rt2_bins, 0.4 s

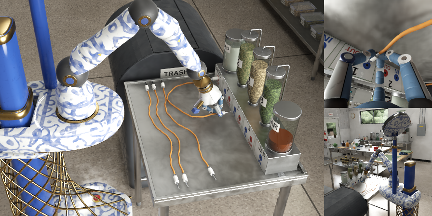R 607 77 42, 42 12 -90, -25 97 1, 6, tips 0 -15 145, 6 7 143, -4 9 143. Base. Camera 310 -1308 1205, 4 77 -63, 100 -4 2

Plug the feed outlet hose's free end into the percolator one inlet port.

0 128 129 127 128 129 129 222 128 124 132 131 130 134 125 130 134 128 128 128
